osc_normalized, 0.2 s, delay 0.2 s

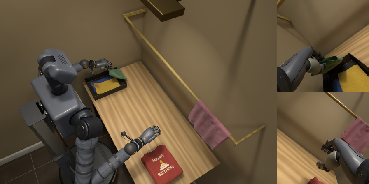R 426 -333 1022, 64 3 -77, 77 4 64, 46, tips 15 17 124, 21 77 125, 4 77 125, -13 77 121, -28 79 109. L 523 340 974, 47 -11 -88, -86 19 -48, 0, tips 16 -42 123, 21 -57 126, 4 -57 125, -12 -52 122, -28 -54 109. Base. Camera -45 -696 2248, 39 44 -81, 79 -61 4

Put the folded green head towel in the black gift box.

[0.000, 0.000, 0.000, 0.000, 0.000, 0.000, 0.05, 0.000, 0.000, 0.000, 0.000, 0.000, 0.000, 0.000, 0.000, 0.000, 0.000, 0.000, 0.000, 0.000, 0.000, 0.000, -0.007, 0.002, -0.010, 0.000, 0.000, 0.000, 1.00, 0.000, 0.000, 0.000, 0.000, 0.000, 0.000, 0.000, 0.000, 0.000, 0.000, 0.000, 0.000, 0.000, 0.000, 0.000, 0.000, 0.000, 0.000]
